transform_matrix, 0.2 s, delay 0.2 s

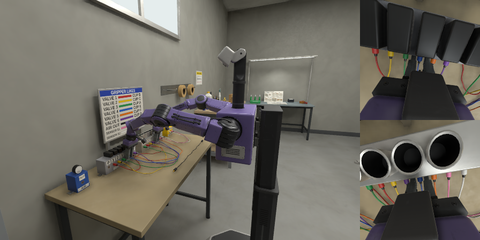R 697 -186 53, 23 0 -97, 1 -100 0, 22. L 693 155 53, 23 1 -97, 2 -100 0, 21. Base. Camera -59 986 521, 41 -89 -22, -91 -41 -2
right matrix: 0.973 0.008 0.232 0.697 0.007 -1.000 0.004 -0.186 0.232 -0.002 -0.973 0.053; gripper: 0.022
left matrix: 0.973 0.017 0.229 0.693 0.016 -1.000 0.005 0.155 0.229 -0.001 -0.973 0.053; gripper: 0.021
base: 0.000 0.000 0.000

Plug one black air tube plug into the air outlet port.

right matrix: 0.948 -0.222 0.230 0.648 -0.216 -0.975 -0.050 -0.212 0.235 -0.002 -0.972 0.079
left matrix: 0.945 0.235 0.225 0.645 0.229 -0.972 0.055 0.152 0.232 0.000 -0.973 0.080
